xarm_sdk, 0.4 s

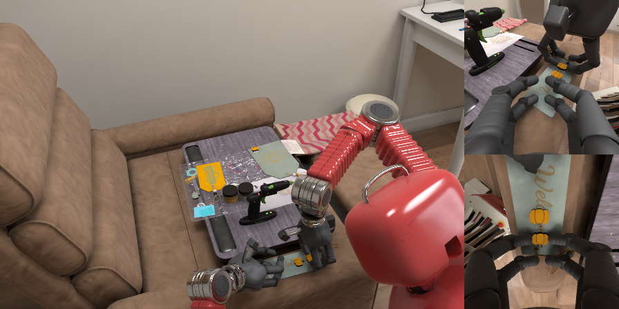R 450 -186 99, -7 -7 -100, 70 -71 0, 22, tips 18 -21 130, 18 17 130, -18 13 129, -18 -12 129. L 535 -103 125, -23 -84 -50, -96 27 -1, 9, tips 18 13 146, 18 -13 147, -18 -13 147, -18 13 147. Camera 237 512 990, 43 -67 -60, -87 -49 -7
right.set_servo_cartesian([450.3, -185.6, 98.6, 179.9, 5.7, 44.4])
right.set_gripper_position(147)
right.move_thumb(18.4, -20.6, 130.1)
right.move_index(18.4, 17.3, 130.3)
right.move_middle(-18.4, 12.7, 129.1)
right.move_ring(-18.4, -12.0, 129.0)
left.set_servo_cartesian([534.6, -103.2, 125.3, -179.3, -60.3, -106.0])
left.set_gripper_position(64)
left.move_thumb(18.4, 12.7, 146.3)
left.move_index(18.4, -12.8, 147.1)
left.move_middle(-18.4, -12.6, 146.7)
left.move_ring(-18.4, 12.9, 146.6)

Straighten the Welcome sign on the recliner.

right.set_servo_cartesian([450.6, -185.7, 98.4, 179.9, 5.8, 44.5])
right.set_gripper_position(289)
right.move_thumb(18.4, -31.4, 132.0)
right.move_index(18.4, 29.4, 130.3)
right.move_middle(-18.4, 28.3, 130.2)
right.move_ring(-18.4, -28.0, 130.1)
left.set_servo_cartesian([534.7, -102.9, 121.6, -179.6, -60.0, -105.8])
left.set_gripper_position(63)
left.move_thumb(18.4, 12.6, 146.1)
left.move_index(18.4, -12.7, 147.1)
left.move_middle(-18.4, -13.9, 147.4)
left.move_ring(-18.4, 14.8, 146.8)
